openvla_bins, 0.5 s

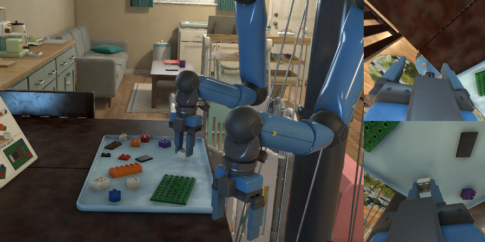R 7 95 1414, -5 95 30, -82 -21 53, 30. L 115 220 955, -4 96 29, -64 -25 73, 94. Base. Camera 547, 4 -96 -29

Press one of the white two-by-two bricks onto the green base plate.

119 146 44 131 77 113 49 128 128 128 128 128 128 255 128 128 128
